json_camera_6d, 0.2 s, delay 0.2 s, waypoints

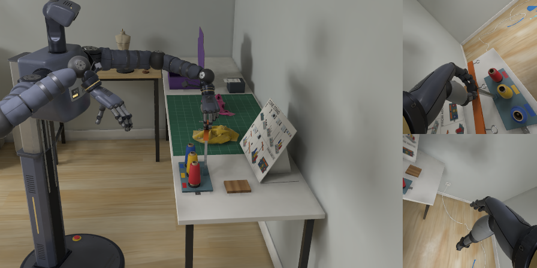R -301 -36 1609, -2 91 42, 96 13 -23, 96, tips 15 -12 123, 21 106 124, 4 106 125, -13 107 122, -28 104 102. L 22 -39 2103, -3 91 42, -18 -42 89, 19, tips 16 -29 124, 24 -62 125, 5 -64 125, -10 -43 56, -22 -42 51. Base. Camera 1903, 2 -91 -42
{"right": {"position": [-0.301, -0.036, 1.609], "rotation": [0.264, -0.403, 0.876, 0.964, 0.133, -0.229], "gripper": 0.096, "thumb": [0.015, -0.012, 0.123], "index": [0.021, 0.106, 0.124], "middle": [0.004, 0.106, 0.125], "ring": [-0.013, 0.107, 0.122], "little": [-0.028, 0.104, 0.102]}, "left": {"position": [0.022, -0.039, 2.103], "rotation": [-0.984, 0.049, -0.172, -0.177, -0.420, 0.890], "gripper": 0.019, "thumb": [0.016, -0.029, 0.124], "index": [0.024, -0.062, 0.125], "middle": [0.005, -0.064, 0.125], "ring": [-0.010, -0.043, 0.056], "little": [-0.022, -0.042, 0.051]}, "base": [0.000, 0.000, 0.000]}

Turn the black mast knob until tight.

{"right": {"position": [-0.301, -0.036, 1.608], "rotation": [0.263, -0.404, 0.876, 0.964, 0.132, -0.229], "gripper": 0.096, "thumb": [0.015, -0.012, 0.123], "index": [0.021, 0.106, 0.124], "middle": [0.004, 0.106, 0.125], "ring": [-0.013, 0.107, 0.122], "little": [-0.028, 0.104, 0.102]}, "left": {"position": [0.022, -0.039, 2.103], "rotation": [-1.000, -0.028, -0.003, 0.009, -0.419, 0.908], "gripper": 0.005, "thumb": [0.016, -0.058, 0.113], "index": [0.022, -0.049, 0.120], "middle": [0.005, -0.049, 0.118], "ring": [-0.010, -0.043, 0.056], "little": [-0.021, -0.041, 0.051]}, "base": [0.000, 0.000, 0.000]}
